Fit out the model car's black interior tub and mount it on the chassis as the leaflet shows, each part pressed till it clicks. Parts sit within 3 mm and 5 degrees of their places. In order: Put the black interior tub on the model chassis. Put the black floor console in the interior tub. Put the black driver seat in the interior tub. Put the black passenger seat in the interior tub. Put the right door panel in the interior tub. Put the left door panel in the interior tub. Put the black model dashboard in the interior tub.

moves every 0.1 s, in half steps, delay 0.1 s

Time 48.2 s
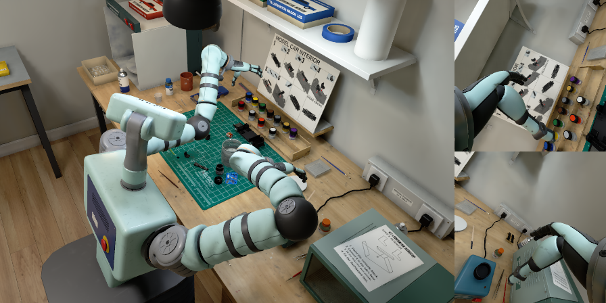C541 R555705450532595507592468523080t513490603i518589604m503590605e543652372 L528694585529592528406533488081t513520598i518401598m504401599e480705517

hold
Li500501501m500501501
Lt500498502i498503503m499516502
Lt502494503i496507504m500546492
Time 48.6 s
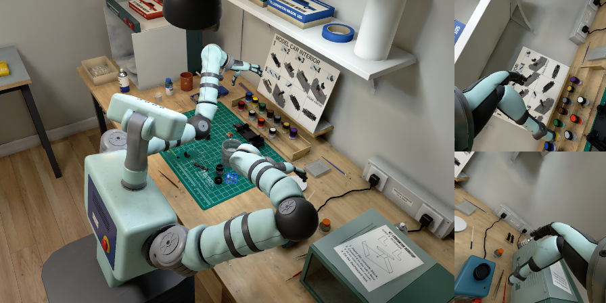C541 R555704450532595508592467523080t513490603i518589604m503590605e542652372 L527693585529591528406533488081t513520598i518401598m504401600e480704517

Lt502492505i496509505m501558472
Lt501492504i497508503m502544466
Lt499495503m501520471
Li499502501
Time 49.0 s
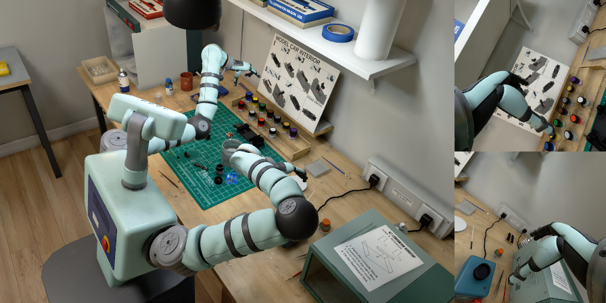C541 R556705450532595508592467523080t513490603i518589604m503590605e543652372 L528693585529591528406533488065t514513603i513410603m505460573e480704517

hold
Lm500501497
hold
Le489510513
L498494499e472526533
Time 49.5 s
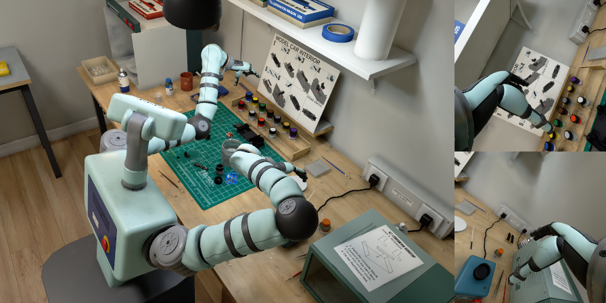C541 R555704450532595508592467523080t513490603i518589604m503590605e542652372 L528693585529591528406533488061t513511603i513411604m505463563e480704517

Le459536547
Le451536554
Le445528555
Le439518555
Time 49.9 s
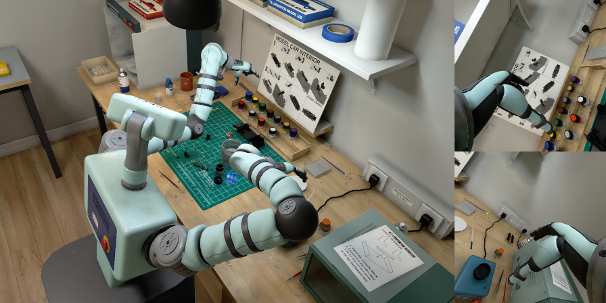C541 R555705450532595508592467523080t513490603i518589604m503590605e542652372 L528693585528591529406533488061t513511603i513411604m505464562e473711525

Le434510554
L497496497e431500555
Le430490552
Le430480547
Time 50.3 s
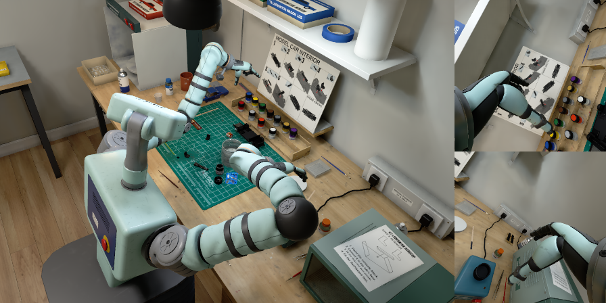C541 R555704450532595508592467523080t513490603i518589604m503590605e542652372 L528693585528591529406533488061t513511603i513411604m505464562e459713537

Le433470540
Le437462535
L497494497e442454529
Le446448524
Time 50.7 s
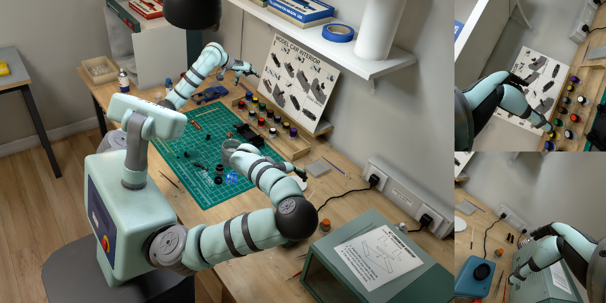C541 R555704450532595508592467523080t513490603i518589604m503590605e542652372 L528693585528591529406533488061t513511603i513411604m505464562e444707546

Le451444516
Le459444510
L494496495500504500500t500493501i500505501e474458505
L491502490502510501500t500489499i500510499e484488503
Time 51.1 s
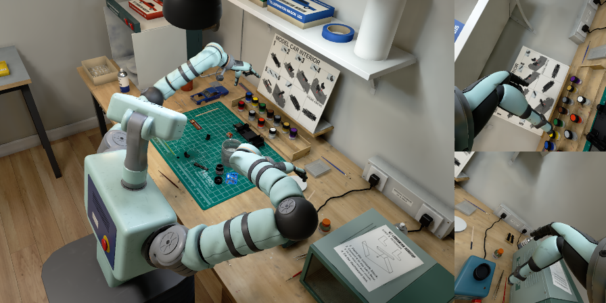C541 R555704450532595508592467523080t513490603i518589604m503590605e542652372 L528693585528591529406533488061t513511603i513411604m505464562e433696550

L487510483506518505500t500487494i500511496e492510502
L481516476507526509500t500490493i500512488
L476518474507532510500t499493493i500511488
L475520472509534510500i500510491
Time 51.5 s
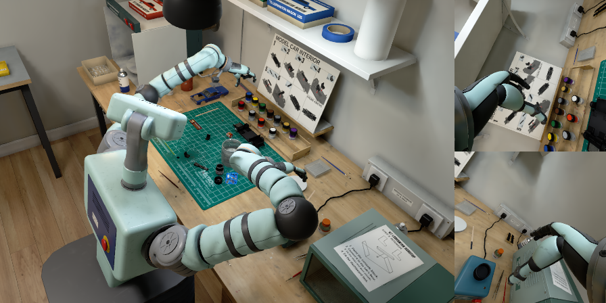C541 R555704450532595508592467523080t513490603i518589604m503590605e543652372 L525696582528592528404529501036t510492603i513425600m505463562e428695551

L475520470509534510500i501510496
L475520470507534510500i501510499
L475520470507534510500t500503489i500505500
L475520470507532510500t501495492i501505500
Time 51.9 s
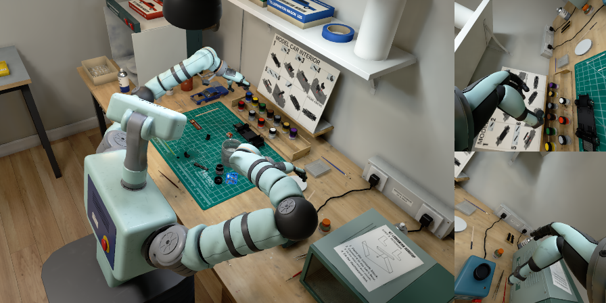C541 R555704450532595508592467523080t513490603i518589604m503590605e542652372 L520701576529592527406521528028t512492598i514438591m505463562e424698552

L475518470507532510500t501490495
L475516470509534510500t501490497
L475514472509534510500t500495499
L475514472508534512500
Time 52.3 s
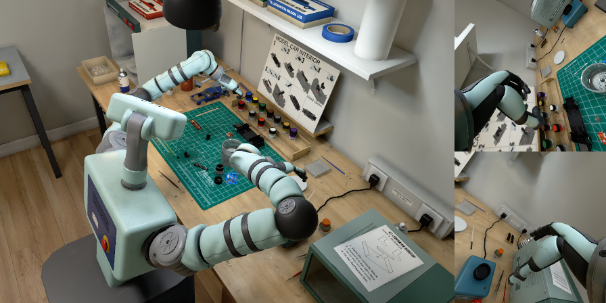C541 R555704450532595507592467523080t513490603i518589604m503590605e542652372 L514706570529592526415512552019t513485591i515442591m505464562e421699552

L477512469508534512500t501498500
L477512469507532510500t501497500
L475512472507532510500t501496500
L473512472509534510500t500498499i500503499
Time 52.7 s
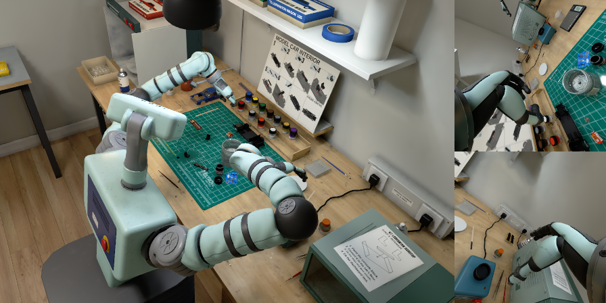C541 R555704450532595507592467523080t513490603i518589604m503590605e542652372 L509710564528593525430502572015t514481591i515443591m505464562e420700552

L475512470509534510500t500499500i500501500
L475512470507534510500t500497499i500503499
L475512472507532510500t500493498i501506498m500500498
L477512471507532510500t500499500i500499500m500500501
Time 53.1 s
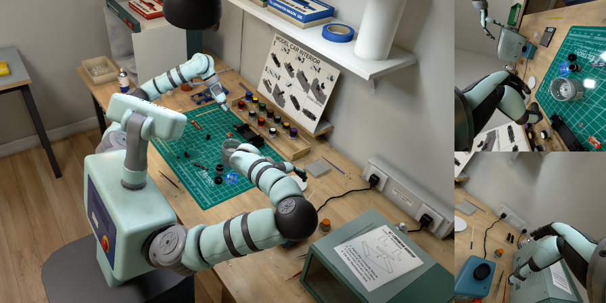C541 R555704450532595507592467523080t513490603i518589604m503590605e542652372 L504713558527593524451492587012t514479590i515444591m505464562e419700552

L475516470507534510500i499497501m500500501
L475524470505534511500
L475534472501534510500t500502501
L476542474498536507500
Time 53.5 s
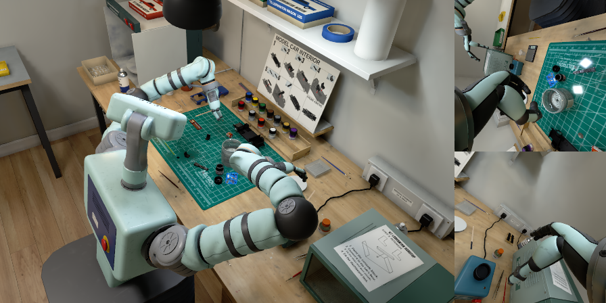C541 R555704450532595507592467523080t513490603i518589604m503590605e542652372 L498718552526594522476484596011t514477590i514443591m505464562e419700552

L476552474496536507500
L476558474493534506500
L478562473493534504500
L476566474493534504500
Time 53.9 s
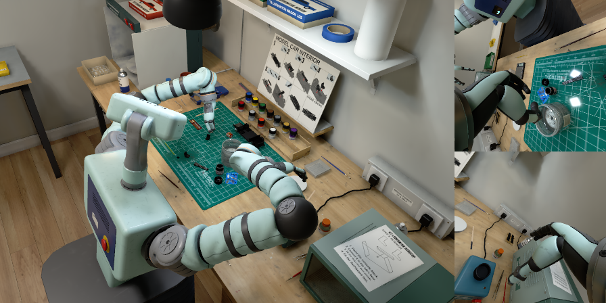C541 R555704450532595507592467523080t513490603i518589604m503590605e543652372 L493730547526596512503486599012t514478591i514443591m505464562e417705552

L476568474490534503500
L476572476490534501500e501534496
L477572478490534501500e502536493
L479572477489532499500
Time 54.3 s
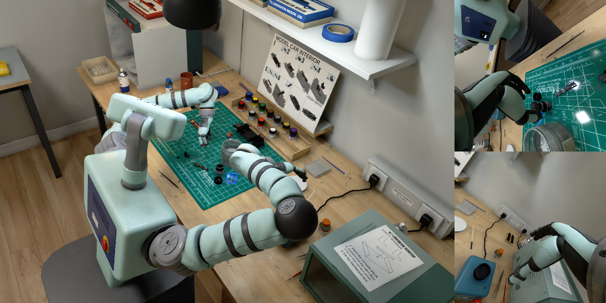C541 R555704450532595508592467523080t513490603i518589604m503590605e543652372 L488746541526597499529493595012t514478591i514443591m505464563e416713551

L482560480491526498500
L487542485494518500500
L493524490496512499500
L496510495
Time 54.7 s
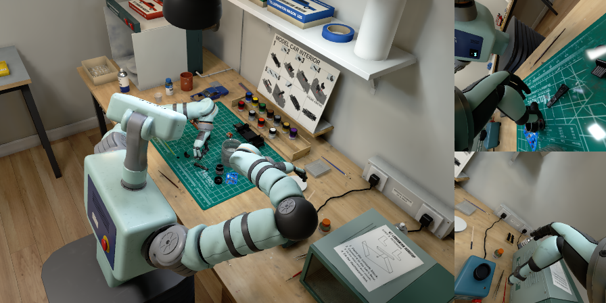C541 R555704450532595507592467523080t513490603i518589604m503590605e543652372 L485760537525596487548499588012t514478591i514443591m505464563e416721549

L497502497500502500500
hold
hold
hold
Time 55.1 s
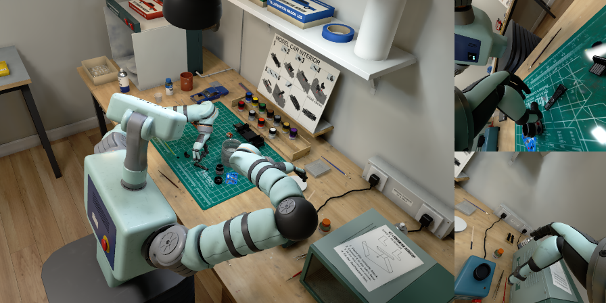C541 R555704450532595507592467523080t513490603i518589604m503590605e543652372 L484762536525596485550500586012t514478591i514443591m505464563e416722549

hold
hold
hold
L499496498
L501496498
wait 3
L496516499
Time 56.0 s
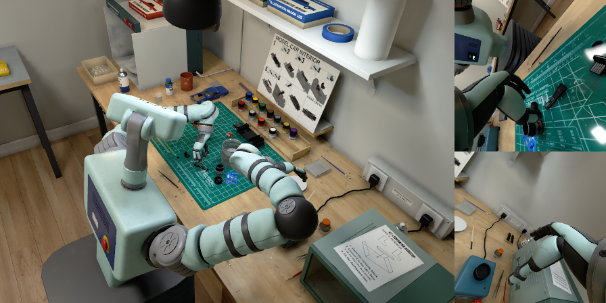C541 R555704450532595507592467523080t513490603i518589604m503590605e542652372 L484761536525596485550500586012t514478591i514443591m505464563e417722549

L492536502500502500500
L493544504
L495544504
L496532501
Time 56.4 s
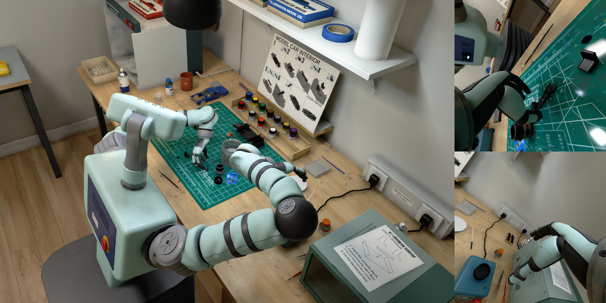C541 R555704450532595508592467523080t513490603i518589604m503590605e543652372 L483770537525596485551501586012t514478591i514443591m505464563e416726547

L498520499
L499508496
L499500498
hold
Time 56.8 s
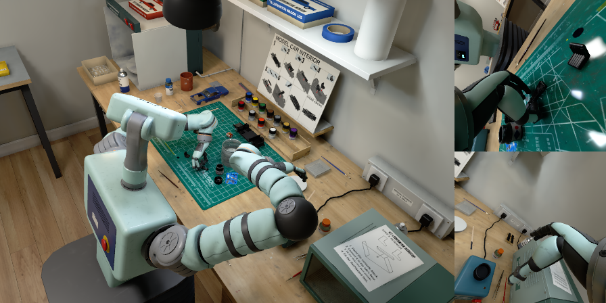C541 R555704450532595508592467523080t513490603i518589604m503590605e543652372 L483774537525596485551500586012t514478591i514443591m505464563e417729546

Lt500497500i500502500
Lt500495500i500505500
hold
Li500505500
Li500505500
Lt500499500i500505500
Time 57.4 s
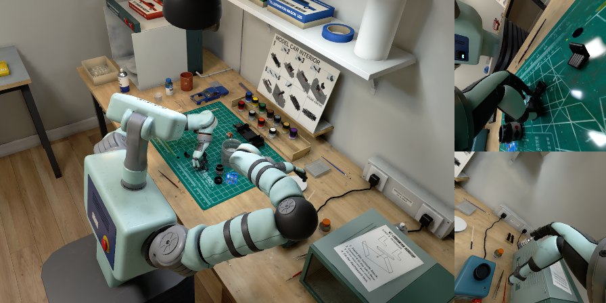C541 R555704450532595507592467523080t513490603i518589604m503590605e542652372 L483774537525596485551500586005t514473591i515447592m505464562e417729546

Lt500499500i500505500
Lt500498500i500501500
Lt501500499i501503499
Lt501498498i501504497m500500498
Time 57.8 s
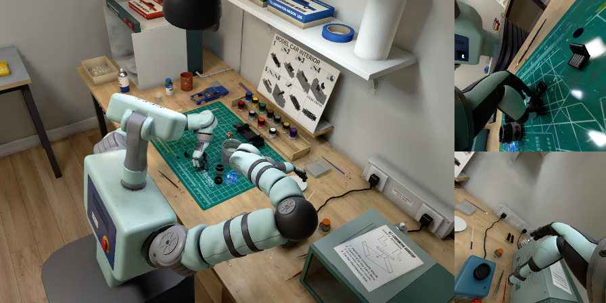C541 R555704450532595508592467523080t513490603i518589604m503590605e542652372 L483774537525596485551500586003t514473591i515451592m505464562e417729546

L499496498t501496498i501506498
L499488498m500500498
L499478498t500495498m500500498
L499466498t500493497i501506497m500500498
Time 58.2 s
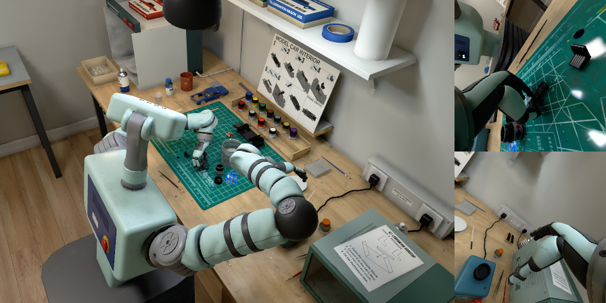C541 R555704450532595507592467523080t513490603i518589604m503590605e543652372 L483773538525596485551500586003t515473591i515452592m505464560e417728546

L499458496i501507496m500500498
L497462497t501492497m500500497
L499470498
L499482498m500500497
